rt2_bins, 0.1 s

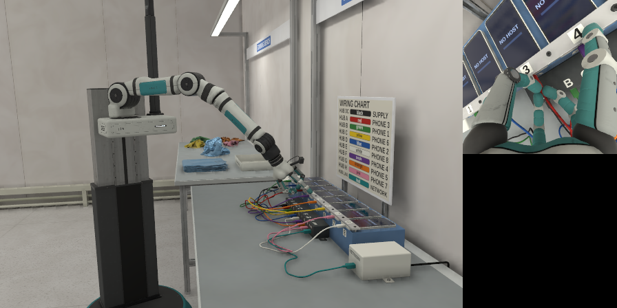R 634 559 939, 21 51 -84, -32 -77 -55, 7, tips 0 -9 130, 97 -32 141, 9 8 133, -9 9 133, -97 -32 141. Base. Camera 1915 -476 1366, -86 48 -16, 49 87 -3

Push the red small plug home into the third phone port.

0 128 127 129 128 128 128 249 128 128 129 129 128 127 129 128 128 128 128 128 127 128 127 128 128 128
